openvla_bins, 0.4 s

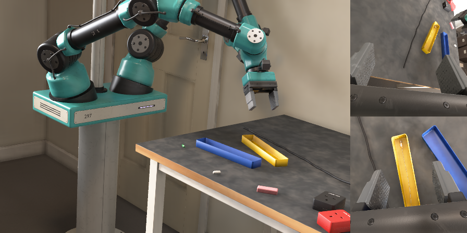R 276 -36 1827, 12 94 -31, -95 2 -30, 66. L 315 -203 2204, 41 65 -63, -65 -28 -71, 94. Camera 616, 7 -96 -28

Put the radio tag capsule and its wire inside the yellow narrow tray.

done
